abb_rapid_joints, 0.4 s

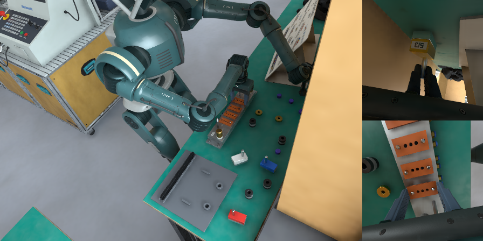R joints 67 -2 -91 89 -113 90 6, 347 103 50, 0 0 -100, -100 8 0, 55. L joints 79 24 -119 58 -143 81 123, 635 379 61, 39 79 -47, -90 44 0, 9. Torso joints 392. Base. Camera 670 -676 961, -43 48 -76, 86 49 -17
T_ROB_R: MoveAbsJ [67.3,-2.1,-90.8,88.9,-112.8,89.7,6.0], vmax, fine, tool0;
T_ROB_R: g_MoveTo 55.5;
T_ROB_L: MoveAbsJ [78.8,23.9,-118.7,57.9,-143.1,80.7,123.1], vmax, fine, tool0;
T_ROB_L: g_MoveTo 8.9;
Set_torso [391.8];
Set_base [0.0,0.0,0.0];

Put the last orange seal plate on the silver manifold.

T_ROB_R: MoveAbsJ [66.7,-2.3,-91.4,88.1,-113.4,88.9,5.7], vmax, fine, tool0;
T_ROB_R: g_MoveTo 46.5;
T_ROB_L: MoveAbsJ [78.8,23.8,-118.7,57.8,-143.1,80.7,123.0], vmax, fine, tool0;
T_ROB_L: g_MoveTo 0.4;
